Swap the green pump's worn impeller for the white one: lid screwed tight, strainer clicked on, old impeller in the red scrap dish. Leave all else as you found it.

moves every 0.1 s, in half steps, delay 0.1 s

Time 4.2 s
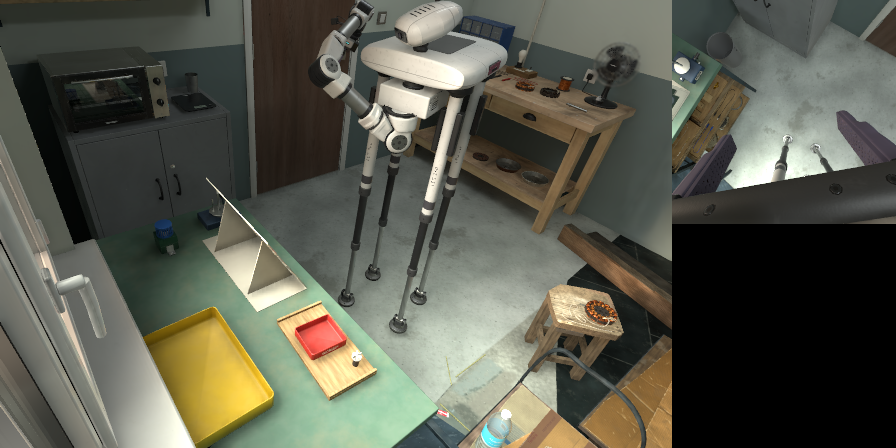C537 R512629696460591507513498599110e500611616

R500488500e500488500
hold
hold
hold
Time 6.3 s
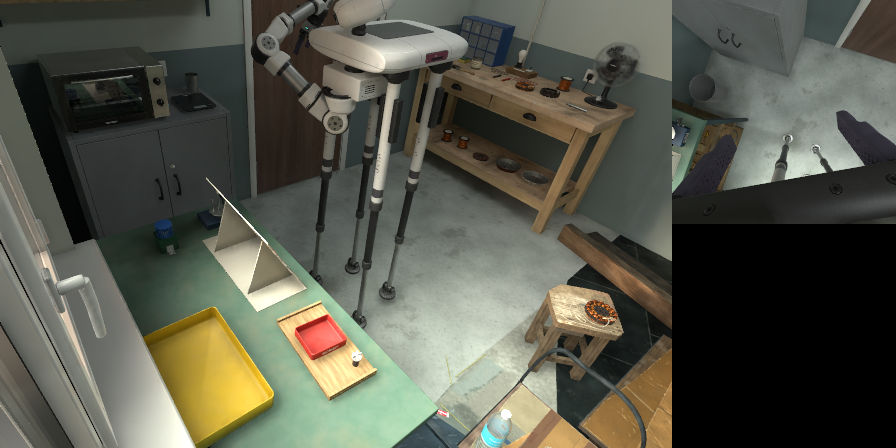C537 R473627731463591517537498593110e442609657

hold
hold
hold
hold
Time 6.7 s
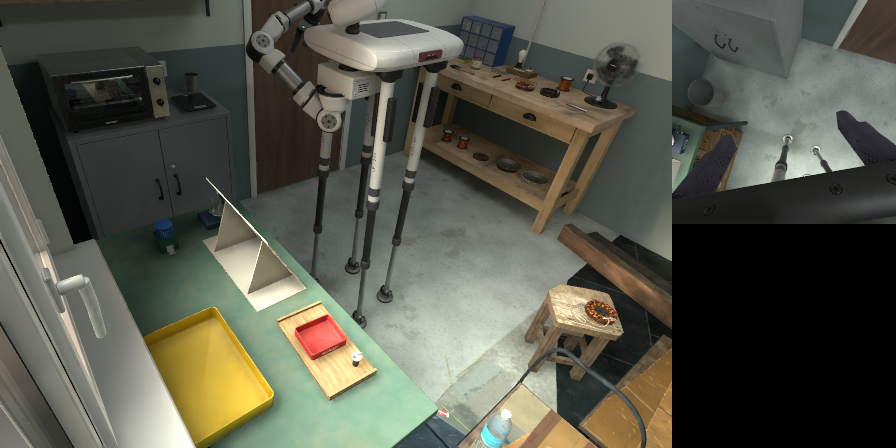C537 R472627733463591517538498592110e441609658

hold
hold
hold
R472510493502490500500
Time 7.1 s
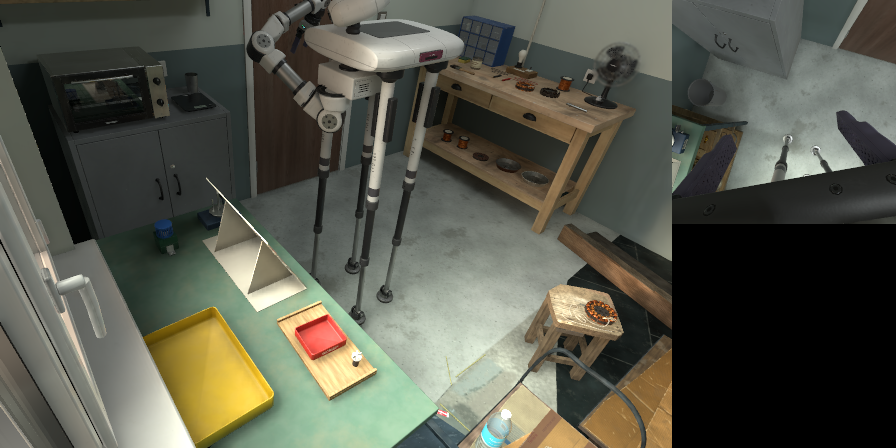C537 R472627733463591517538498592110e441609658

R439524488504478500500
R412536478506470501500e470530453
R396542470506464501496e469536445
R389546462506462501500e472536435
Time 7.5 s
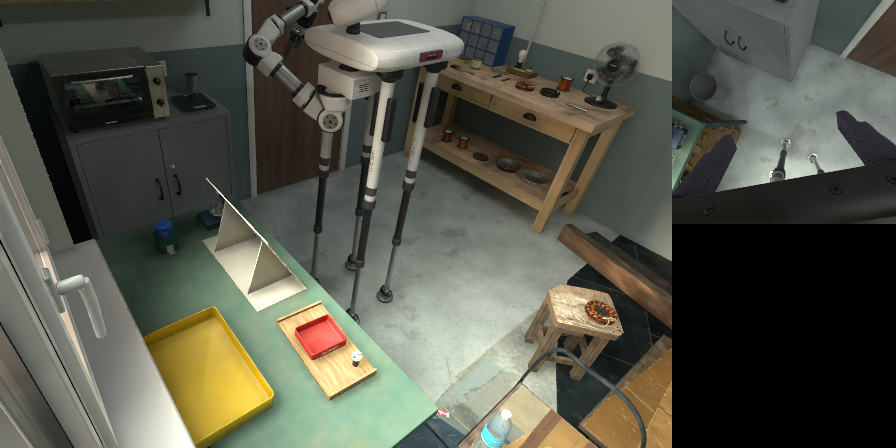C537 R458633730460591514522495597110e435615649

R390546456506464503494e476534434
R394546450504464504500e480532434
R397546444504464504500e486532434
R399548438501466506500
